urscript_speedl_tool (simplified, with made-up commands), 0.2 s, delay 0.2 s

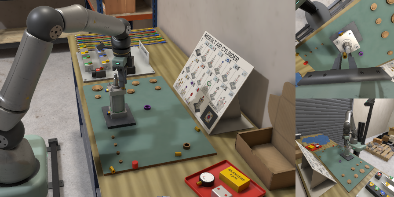R -105 621 1242, 0 100 0, 20 0 98, 20. Base. Camera 1667, 0 49 87, 100 1 0

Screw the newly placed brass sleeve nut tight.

speedl(in_tool([-0.001, 0.000, -0.002, 0.00, 0.00, -0.32]), a=5)
rq_move(209)
set_base([0.000, 0.000, 0.00])
